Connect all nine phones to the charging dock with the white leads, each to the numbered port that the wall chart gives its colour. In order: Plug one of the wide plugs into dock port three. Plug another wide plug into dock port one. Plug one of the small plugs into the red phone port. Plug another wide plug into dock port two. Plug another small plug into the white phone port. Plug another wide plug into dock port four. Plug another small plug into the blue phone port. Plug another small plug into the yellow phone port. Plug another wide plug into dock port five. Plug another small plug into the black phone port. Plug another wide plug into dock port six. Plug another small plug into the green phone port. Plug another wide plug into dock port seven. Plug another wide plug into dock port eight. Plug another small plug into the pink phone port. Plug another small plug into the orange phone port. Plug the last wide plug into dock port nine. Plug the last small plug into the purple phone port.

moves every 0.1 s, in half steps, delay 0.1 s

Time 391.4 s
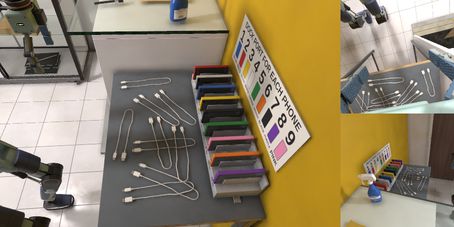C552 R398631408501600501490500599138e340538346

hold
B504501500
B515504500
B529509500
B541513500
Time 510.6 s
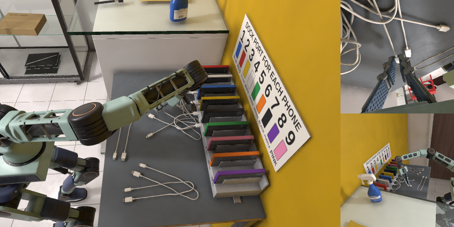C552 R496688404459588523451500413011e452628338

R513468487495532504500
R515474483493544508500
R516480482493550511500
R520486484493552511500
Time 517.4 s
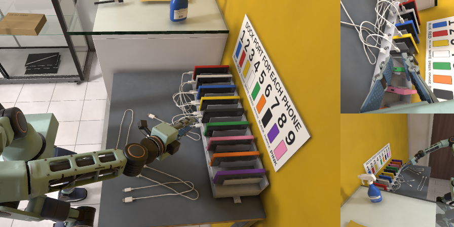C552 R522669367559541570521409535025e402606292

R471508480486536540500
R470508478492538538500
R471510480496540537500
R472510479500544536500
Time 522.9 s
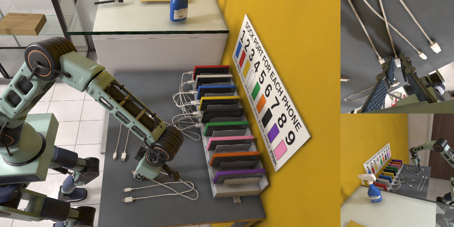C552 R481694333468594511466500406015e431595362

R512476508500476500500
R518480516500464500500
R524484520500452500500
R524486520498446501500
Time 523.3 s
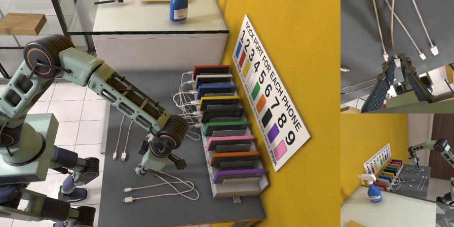C552 R484689335467594504487500401015e430594364

R524488520500446500500
R525488521500446500500
R526490520500444500500
R525492521500444500500
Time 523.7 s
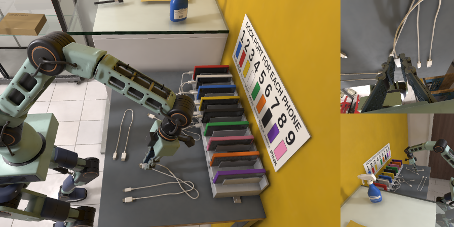C552 R490686340468594490529500404015e431595368

R525494521500444500500
R525496521500446500500
R525498521500446500500
R525500521500446500500
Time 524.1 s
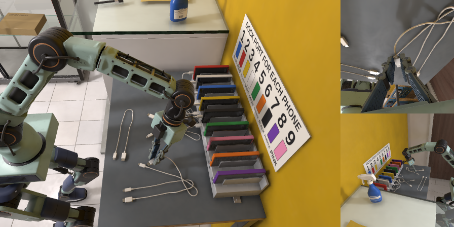C552 R495685345474594477566500425015e429595371

R525500521500446500500
R525500521500446500500
R524500520502444499500
R524500520502444499500
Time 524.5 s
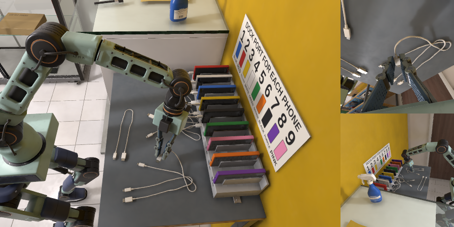C552 R501685349486594468591500460015e427593374

R524500520499446498500
R524500520499446498500
R522500518500446500500
R522500518500444500500
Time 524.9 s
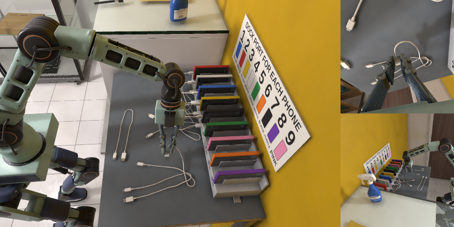C552 R505685353499594465600499495015e423590374

R525500518500446500500
R525498518502446499500
R524500517502446499500
R523500515500446500500
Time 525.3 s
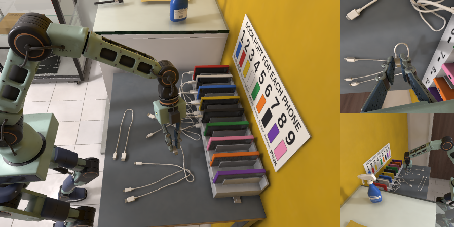C552 R511685357514594468593499537015e420587372

R524500517500446500500
R524500517500446500500
R524500517502444499500
R525504516502444499500
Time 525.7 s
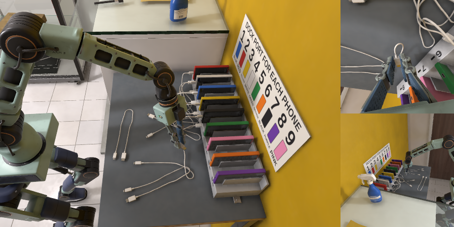C552 R516685362527593477565500576015e417585368

R524504514500446500500
R525506516500446500500
R525506516502446499500
R523508515502446499500
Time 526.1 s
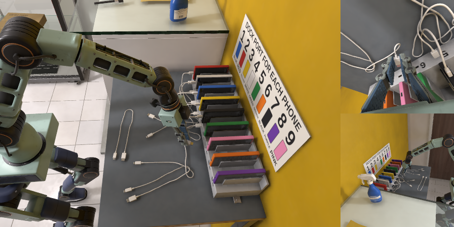C552 R522686365534593490529500596015e418585363

R521510516500450500500
R524510514500462500500
R524508511500474500500
R521504506502486499500
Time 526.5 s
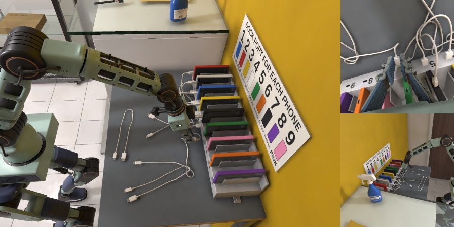C552 R526688368536593501498500600015e422587356

R515502503
hold
hold
R500500500
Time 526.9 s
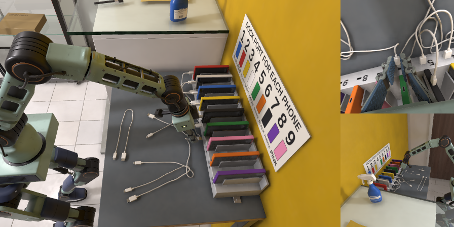C552 R530688369536593503492499600015e424589354

hold
hold
R506500501
R513500503
R520500502498500501500
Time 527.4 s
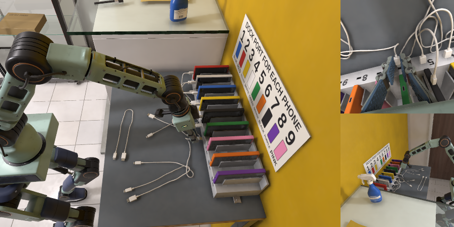C552 R531688369536593503492499600015e425589355

R524500501
R524500501
R525500503
R522500502
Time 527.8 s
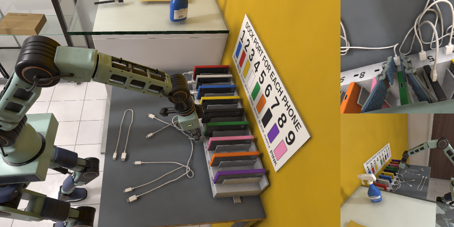C552 R534688369534594503492500600015e428592355

hold
R507500499
R502500499
R500500500
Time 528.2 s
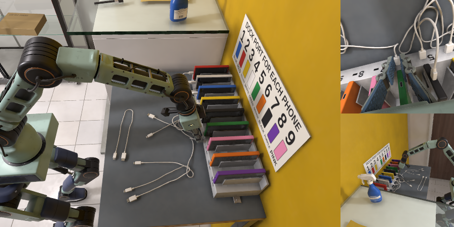C552 R535688369535594503492500600015e429593355

hold
hold
R502500499500500500510
R502500499500500500507
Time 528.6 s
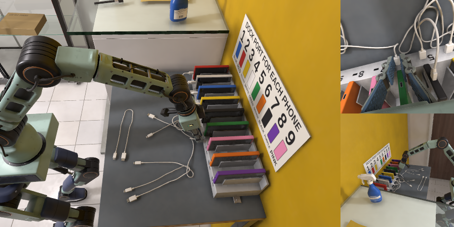C552 R535688369536593503492500600015e428592355

hold
hold
hold
hold
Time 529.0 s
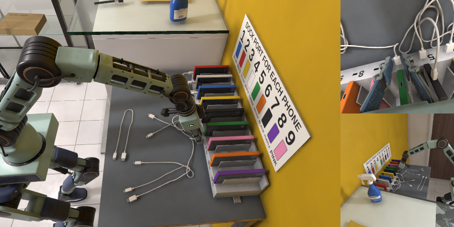C552 R535688369536593503492500600025e429592355

hold
hold
R496490501
R493480501
R486468501500508497500
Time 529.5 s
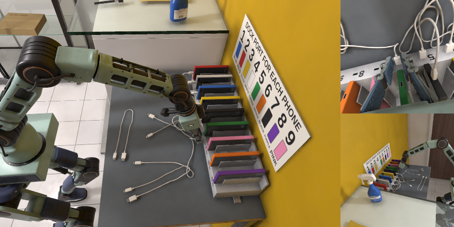C552 R535688369536593503492500600022e428592355

R480460501500518497500
R474460506500532500500
R475468507500544500500
R473472509499550498500
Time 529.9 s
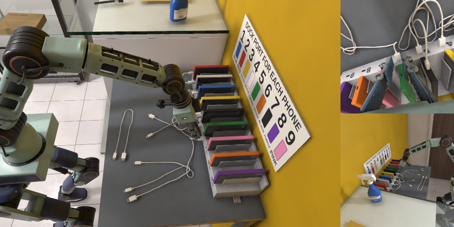C552 R530680370537593498506500600022e422587358

R472470507499552498500
R473470509499554498500e485494533
R475474507497556497500e491500530
R473480509497556497500
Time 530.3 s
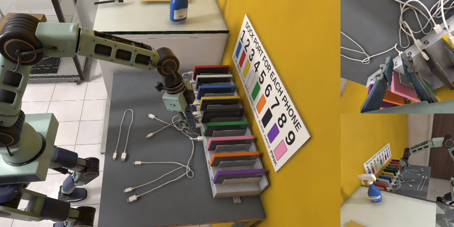C552 R524673371535592484544499590022e417585366

R473488509497554500500
R472498510497554500500
R469510509497554500500
R468516508496556498500
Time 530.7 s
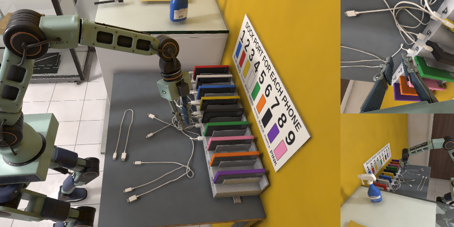C552 R518670373526592470577499564022e417586373

R469518507496556498500
R468518508497554500500
R468518508499554498500
R469518507497554500500
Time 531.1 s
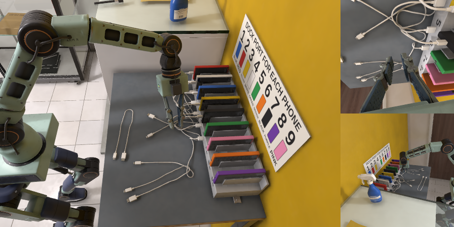C552 R511674375512591460596499526022e420590380

R469518507497556500500
R471518508498554501500
R469518507498554501500
R470520504497554503500
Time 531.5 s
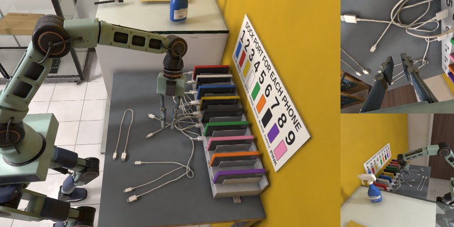C552 R504678377495590457599499485022e425596385

R470520504497554503500
R470520504498556501500
R471520503498554501500
R473520501498550501500
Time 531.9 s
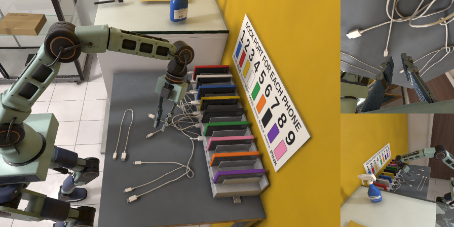C552 R497682378476589462584499446022e430601387

R476518502498546501500
R480514504498536501500
R488510502498522501500
R494504499501510502500
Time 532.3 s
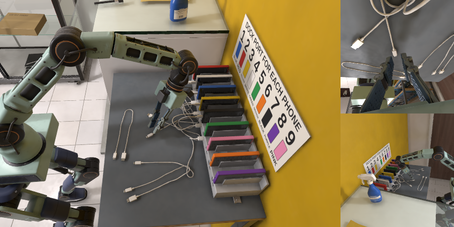C552 R492686378464589471561499421022e433603386

hold
R500500500500500500500
hold
R498502501
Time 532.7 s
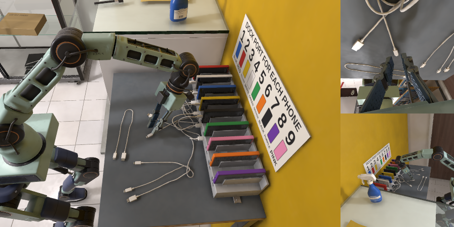C552 R491687378462589473557500418022e433604386

R496512498500502500500
R495522497
R495530497500502500500
R494530499
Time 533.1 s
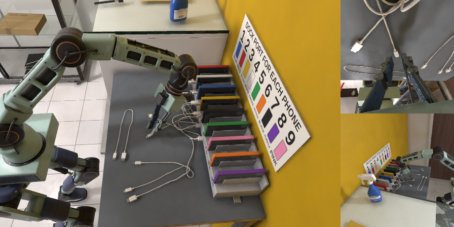C552 R491689378462589473556499417022e433604386

R497522500
R499514498
R499508498
hold
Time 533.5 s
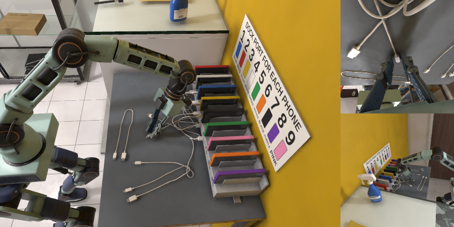C552 R490695378462589474556499417022e434605386

hold
R500500500500502500478
hold
R502500499
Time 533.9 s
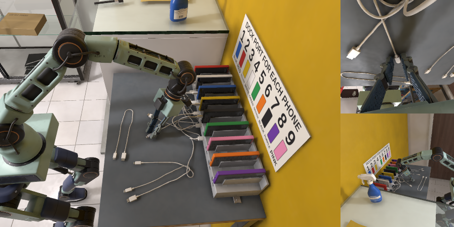C552 R490695377461589474555499417017e434605386

hold
hold
hold
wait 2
R501492502
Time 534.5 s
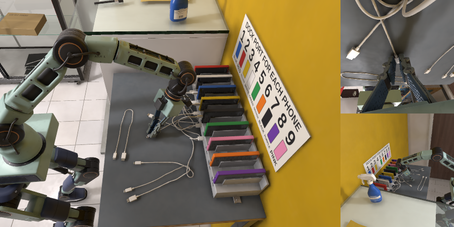C552 R490695377461589474555499416011e434605386

R503482503500498500500
R505472503502496499500
R507466502503492495500
R509466498506482488500
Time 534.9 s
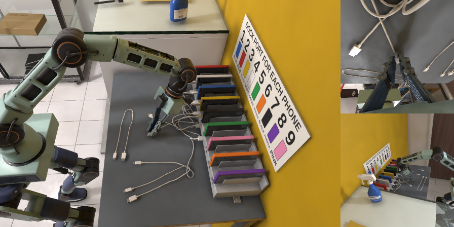C552 R491691378462589474556499417011e433604386

R508470494509472480500
R509478492514464473500
R511482491519458472500
R511484491519456472500
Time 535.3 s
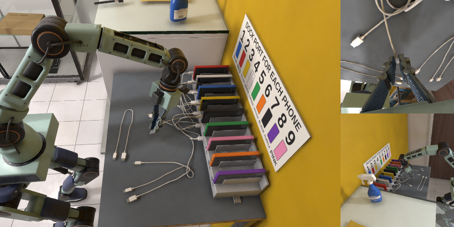C552 R493685377481595475571496430011e423593383

R512484490519456472500
R514486492518454475500
R517488492520454476500
R518488491520454476500
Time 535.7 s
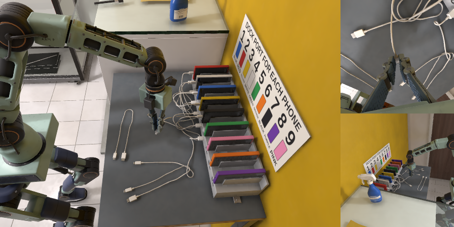C552 R495682375508599487590488457011e409582373

R517488489519454479500
R518490491516452479500
R519490492514450479500
R520490489514450479500
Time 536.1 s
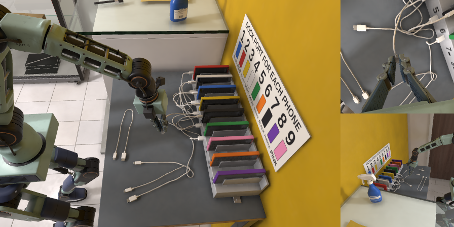C552 R499679373525597507596475489011e401577364

R521490488514450479500
R522490490512450477500
R524490491510450474500
R524490491510452471500
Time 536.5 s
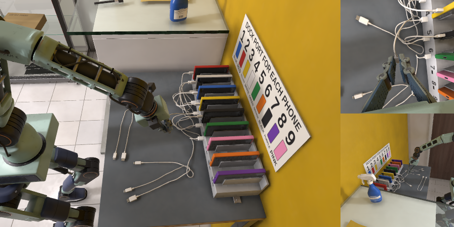C552 R503677371534591525591462518011e401576357

R522490490510454468500
R522492490511456466500
R524492491511458463500
R525494490517462461500
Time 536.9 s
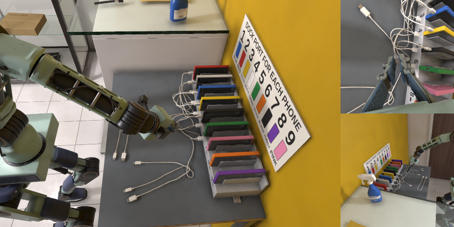C552 R509675368541578547565439545011e404578349

R527496489521466460500
R527502489526470459500
R528508490530474461500e556554416
R532512489538478464500e564572407
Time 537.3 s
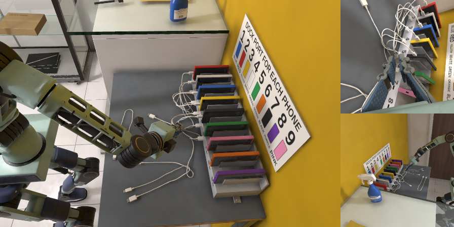C552 R515674366546556568531417547011e413584337

R532512489545484469500
R532514492548488477500
R532514495546492484500
R532512498537494491500
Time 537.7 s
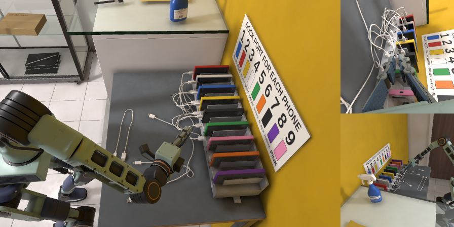C552 R522677364545521587505402520011e428603318

R531508500526496497500
R526504500513498500500
R517502502
R508500501
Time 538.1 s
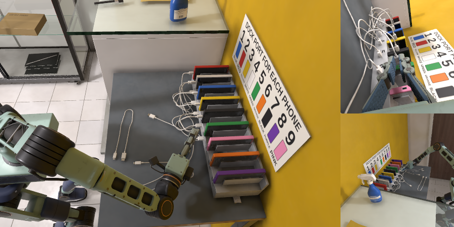C552 R528678363542501591501400501011e436618311

hold
hold
hold
R504500502
R511500504
